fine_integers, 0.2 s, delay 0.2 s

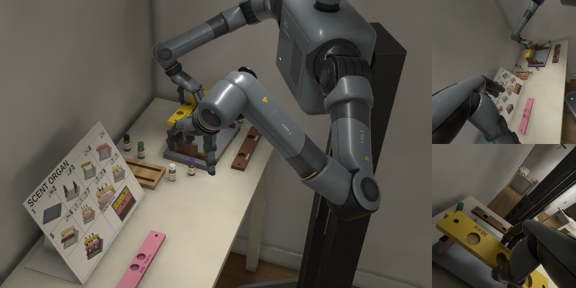R 321 -465 164, 0 0 -100, -83 56 0, 44, tips 17 16 124, 26 76 125, 6 76 125, -15 77 121. L 432 303 521, 1 0 -100, -36 93 -1, 96, tips 17 13 122, 29 -106 123, 6 -107 125, -18 -107 121. Base. Camera 617 1311 1308, -18 -79 -59, -98 19 4
32135,-46473,16368,14766,-27728,51,4411,1726,1566,12364,2620,7618,12485,560,7637,12477,-1524,7661,12095,43160,30260,52088,-5785,30815,-85,9600,1695,1267,12196,2906,-10600,12348,560,-10691,12459,-1799,-10701,12100,0,0,0

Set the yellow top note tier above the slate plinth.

32022,-46377,15464,14892,-27661,49,2933,1968,4564,11666,2525,5971,12173,560,6597,12168,-1536,7402,12022,43133,30266,52104,-5784,30813,-89,9600,1695,1267,12196,2906,-10599,12348,560,-10691,12459,-1799,-10701,12100,-5,-1,-4
